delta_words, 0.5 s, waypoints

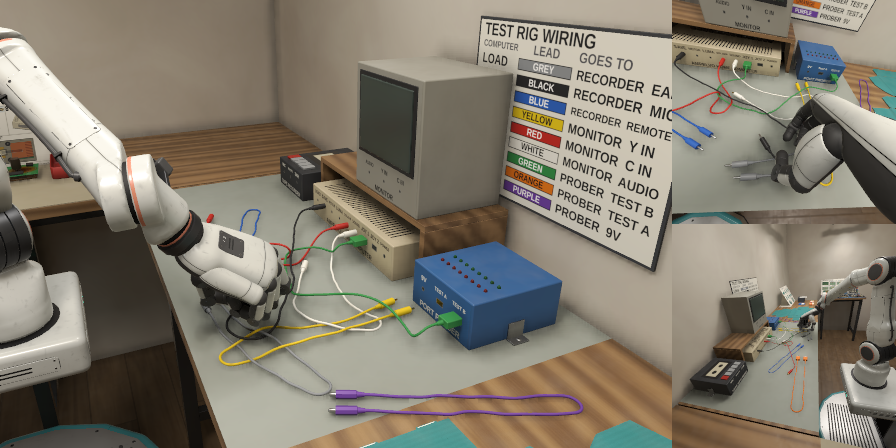R -152 489 793, -12 92 37, 99 9 10, 9, tips 24 45 155, 25 88 156, 9 62 105, -14 57 94, -30 56 85. Base. Camera 519, 0 40 92, 100 0 0

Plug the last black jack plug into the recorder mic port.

R down 11 away 28 tipaway 2 cw 2 tipright 4 close 1t500500500i500500500m500500500r500500500l500500500 B500500500
